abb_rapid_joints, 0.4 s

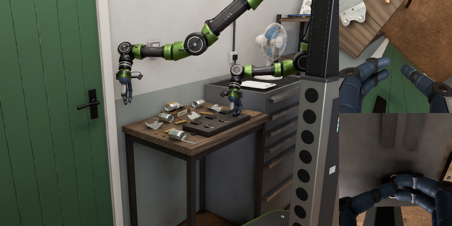R joints -41 5 81 35 -80 105, 351 85 35, -5 -12 -99, 39 -92 9, 0, tips 0 -8 129, 12 8 131, -12 5 130. L joints 41 42 48 -40 -96 -84, 494 679 183, 0 0 -100, -77 64 0, 17, tips 0 17 146, 12 -17 147, -12 -17 147. Torso joints 807. Base. Camera -891 1354 558, 80 -53 -28, -56 -83 -2
T_ROB_R: MoveAbsJ [-40.7,4.5,80.9,35.3,-79.9,105.2], vmax, fine, tool0;
T_ROB_R: g_MoveTo 0.0;
T_ROB_R: Set_thumb [0.0,-7.9,129.1];
T_ROB_R: Set_index [11.5,7.5,130.9];
T_ROB_R: Set_middle [-11.5,5.1,129.7];
T_ROB_L: MoveAbsJ [41.5,42.1,48.0,-39.7,-95.6,-83.6], vmax, fine, tool0;
T_ROB_L: g_MoveTo 17.0;
T_ROB_L: Set_thumb [0.0,17.4,145.5];
T_ROB_L: Set_index [11.5,-16.7,146.9];
T_ROB_L: Set_middle [-11.5,-16.8,146.9];
Set_torso [806.7];
Set_base [0.0,0.0,0.0];

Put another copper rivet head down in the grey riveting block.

T_ROB_R: MoveAbsJ [-40.8,4.7,80.2,35.3,-79.4,105.0], vmax, fine, tool0;
T_ROB_R: Set_thumb [0.0,-7.0,128.0];
T_ROB_R: Set_index [11.5,5.7,129.4];
T_ROB_R: Set_middle [-11.5,4.8,130.2];
T_ROB_L: g_MoveTo 17.4;
T_ROB_L: Set_thumb [0.0,17.7,145.4];
T_ROB_L: Set_index [11.5,-17.3,146.5];
T_ROB_L: Set_middle [-11.5,-17.3,146.5];
Set_base [0.0,-0.1,0.0];
